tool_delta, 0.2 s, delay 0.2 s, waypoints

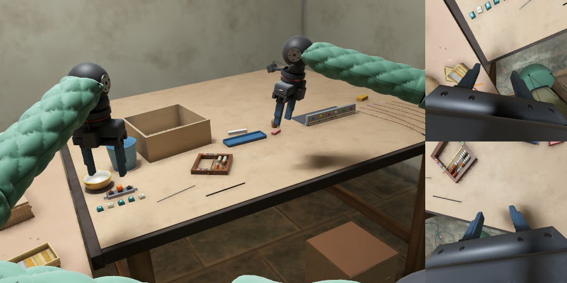R 180 439 1124, -20 98 9, 63 6 78, 56. L -279 412 806, 0 100 -1, 98 0 -21, 67. Camera 597, -3 41 91, 100 8 0

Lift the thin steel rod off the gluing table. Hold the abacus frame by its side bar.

R547483525503507486491 L538514526500501520492
